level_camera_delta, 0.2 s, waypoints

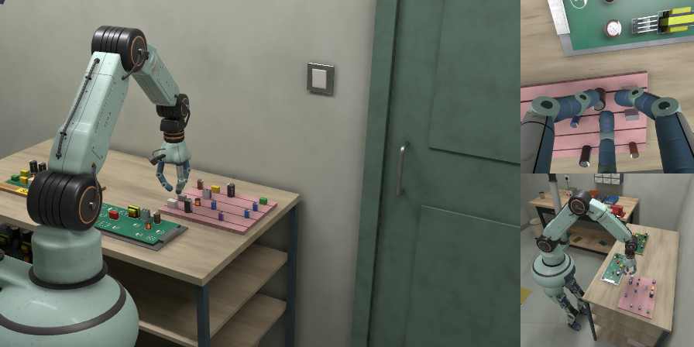R -242 816 1761, 0 100 -1, -41 1 91, 21, tips 0 -19 146, 16 9 146, -15 9 146. Base. Camera 918, 0 40 92, 100 -1 0

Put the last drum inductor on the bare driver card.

R523501526501518499503t500499500i502501501m498501501
